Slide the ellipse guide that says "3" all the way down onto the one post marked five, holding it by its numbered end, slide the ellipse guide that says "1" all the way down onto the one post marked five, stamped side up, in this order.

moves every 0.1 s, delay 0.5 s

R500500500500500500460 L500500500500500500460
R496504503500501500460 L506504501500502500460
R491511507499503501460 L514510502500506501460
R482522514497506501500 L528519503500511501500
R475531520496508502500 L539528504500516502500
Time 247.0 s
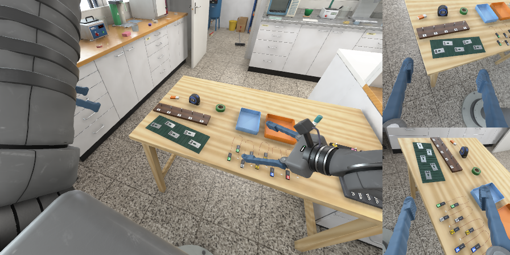C546 R552600332458554573564461566124e643574230 L410584368557567547565497424124e446500334

R469538525495510502460 L548534505500520502460
R467541527495512503460 L552537506500522502460
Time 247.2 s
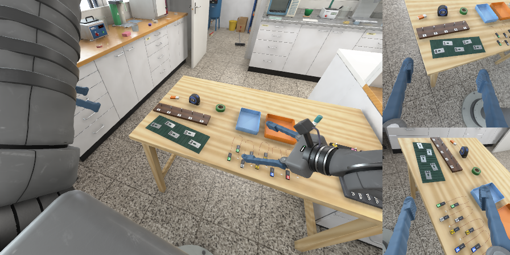C546 R552600332458554573564461566124e643574230 L410584368557567547565497424124e446500334

R465542528495512503460 L554538506501523502467
R464543528495512503460 L555538505501522503500
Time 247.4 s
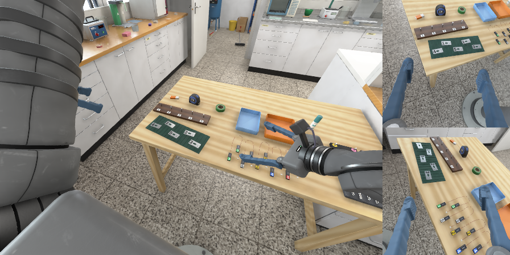C546 R551602333459554573565461565122e643576232 L413586368559568545562497422121e446501335

R464544528494512502467 L555538505501522503500e540532509
R464544528494512502500 L554538505501522503500e541534507
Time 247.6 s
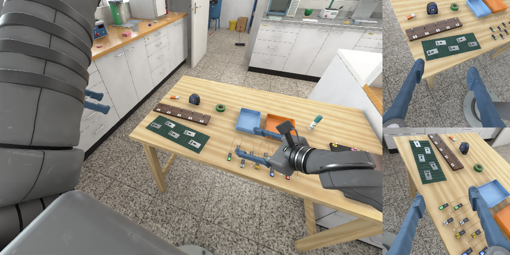C546 R546608337462555574569464563075e640580238 L420591369562568539555498416076e450503337

R464544528495512502500 L554538506500523502500
R464544528495512503500e446535526 L554538506500523502500
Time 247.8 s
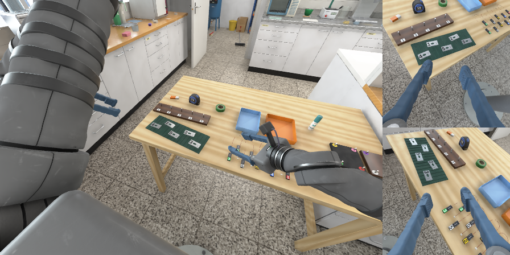C546 R540615342466557574574467559044e634586246 L429598370566569530543498410042e455508339

R466542527495512503500 L554538506500523502500
R468540525495511502500 L553538505501522503500
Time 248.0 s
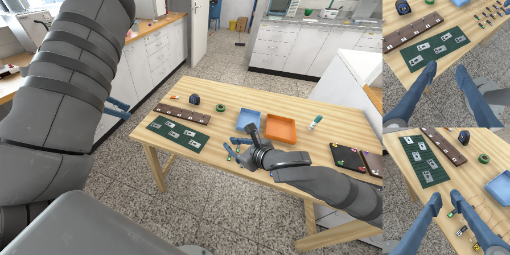C546 R534622346470559575578471555011e627593254 L438604371568570522531500405038e461512341

R473534521496510502500 L553538505501522503500
R479526516497507501500 L553538505501522503500
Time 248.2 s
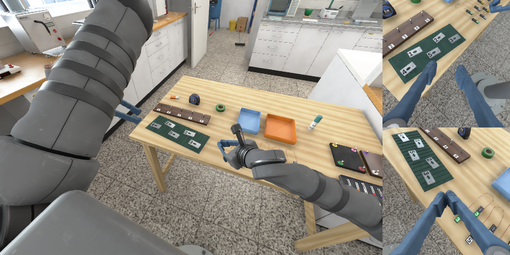C546 R528629351474562574582473551000e619599260 L447611372569571513518500402038e468518342

R487517510498505501500 L554539505501522502500
L553539506501522502500
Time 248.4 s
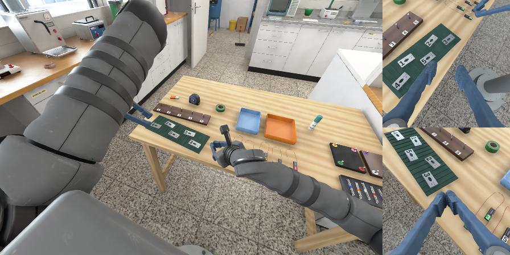C546 R522637356478563574586476546000e611605265 L457617373569572503504500400038e474524343

L552537506501521502500
L549535506501520502500
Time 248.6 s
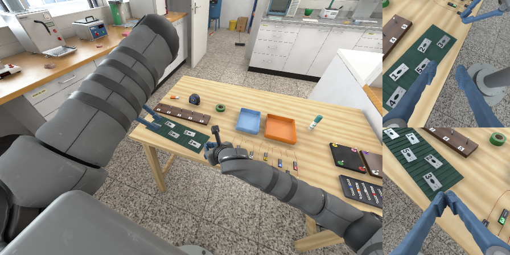C546 R517644361482565573589479541000e602609269 L466624374568573494490500400038e480529342

L542530505501517502500
L532524503501513502500
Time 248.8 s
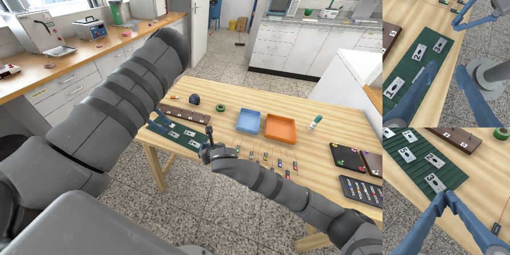C546 R513648363485567573591480537000e595612271 L475630375565574485477500403038e486535341

L520515502501508501500
L510507501
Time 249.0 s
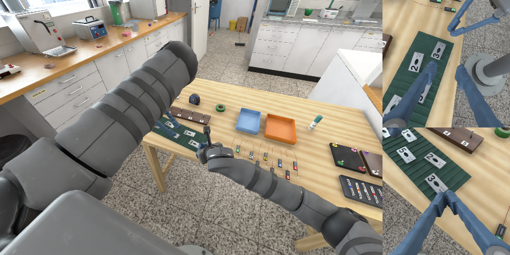C546 R512649364486567573591481536000e592613272 L484637376562575476464500407038e491541340

hold
hold
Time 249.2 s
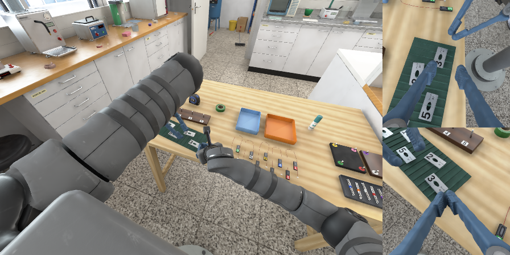C546 R512649364486567573591481536000e592613272 L492643377558576469453500412038e494547339

hold
R500501502 L501501500
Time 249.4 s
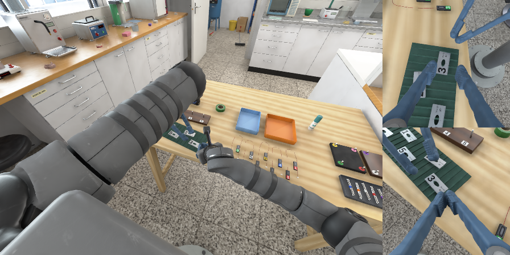C546 R512649364486567573591481536000e592613272 L498647377554576465446499416038e496551338

R500505509500498500500 L504509499500498500500
R500510518500497500500 L507517497500497500500
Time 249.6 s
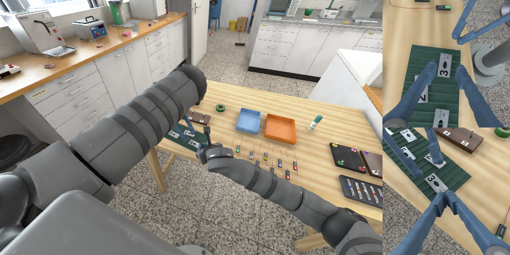C546 R512649364485567573591481536000e592613272 L499648377553577464445500417038e497553338

R501513524500496500500 L508521496500496500500
R501514525500496500500 L507520497500496500500
R500513518 L504516498
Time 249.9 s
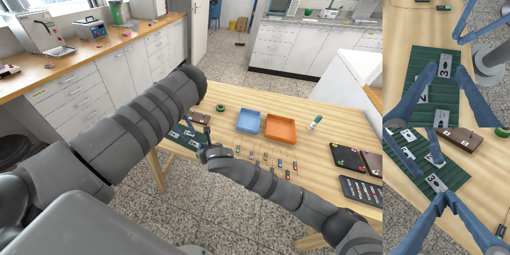C546 R512649364485567573591481536000e592613272 L499648377554577464445500417038e497553338

R499511511 L502512499
R497507505 L501508500
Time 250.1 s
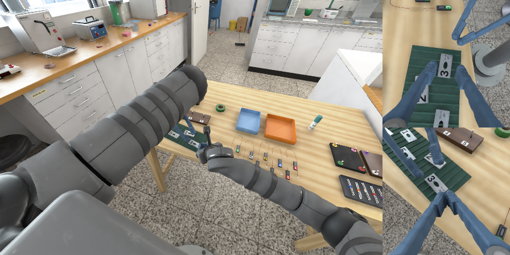C546 R512650365485567573591481536000e592613273 L500649377554577465445500416038e497553338

R496503503
R495501503
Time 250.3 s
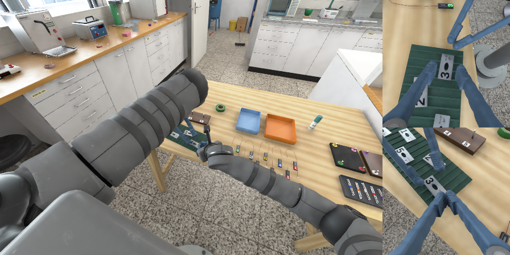C546 R512652369484567572590481538000e592611274 L501652376555577466447500415038e498556337

R493501504
R492502504
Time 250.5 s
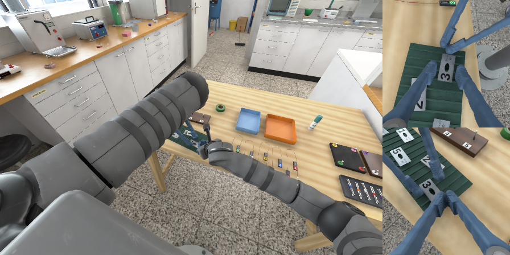C546 R513654373482567572590481540000e591610275 L502655376555577467449500414038e498557337

R493503504
R494504503
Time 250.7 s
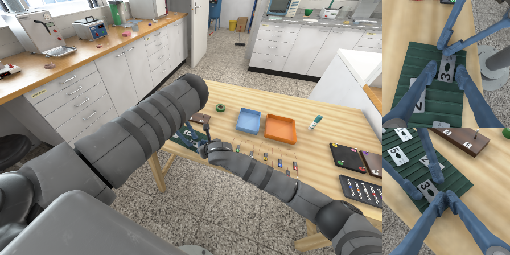C546 R512656374482567572589481540000e590610276 L502657376555576467449500414038e498558337

R495504504
R496504502
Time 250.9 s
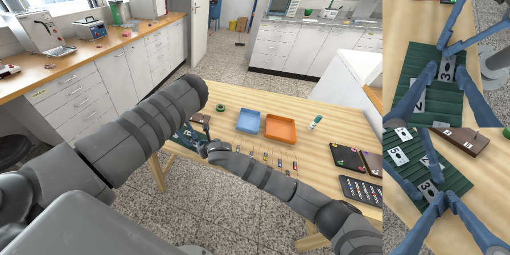C546 R512656374482567572589481540000e590610276 L502657376555577467449500414038e498558337

hold
hold
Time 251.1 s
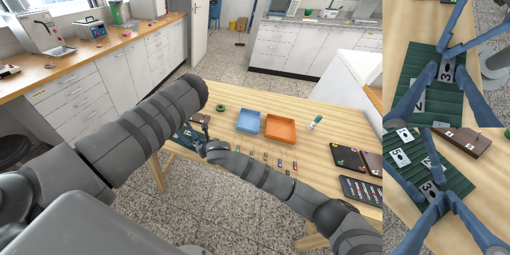C546 R511656375482567572589481541000e588610277 L502657376555577467449500414038e498558337

hold
L499500500500502500500
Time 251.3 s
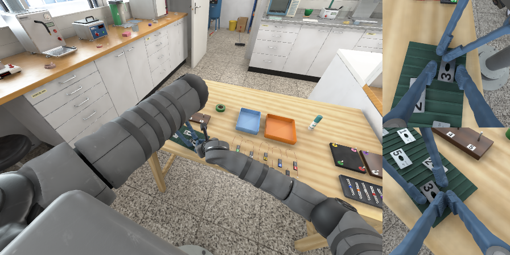C546 R510656375482567572589481541000e587610277 L502657376555577467449500414038e498558337

L498499501500504500500
L497497501500505500500
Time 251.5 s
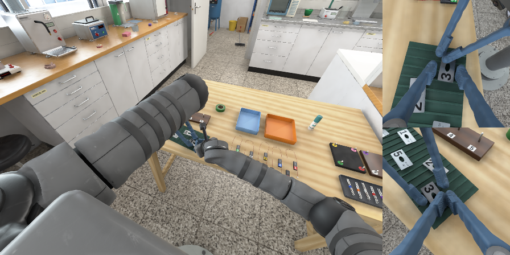C546 R509656376482567572589481540000e587610278 L502657376555577467449500414038e498559337

L497497502500504500500
hold
hold
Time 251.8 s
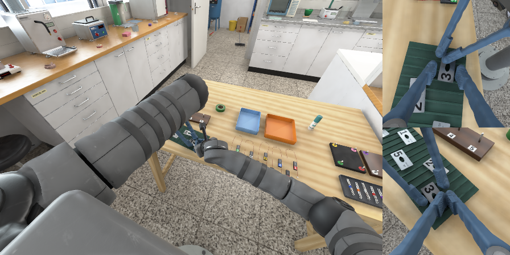C546 R509656376482567572589481540000e587610278 L502657376555577467449500414038e498558337

L500499500
L500499500500500500484
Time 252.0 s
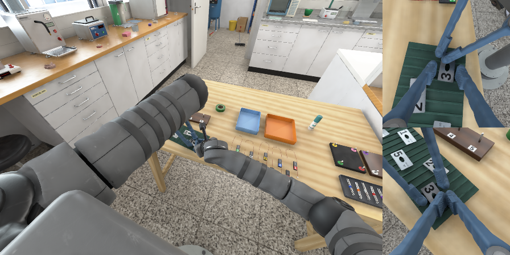C546 R509656376482567572589481540000e587610278 L502657376554577466447500415038e498559337

hold
hold
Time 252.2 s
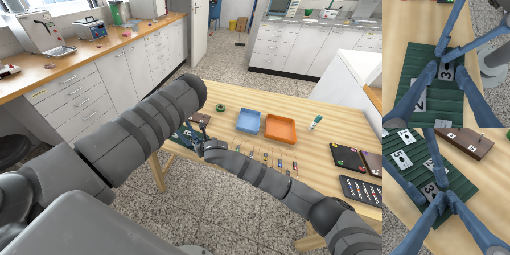C546 R509656376482567572589481540000e587610278 L501656376554577465445500416038e497559338

hold
hold
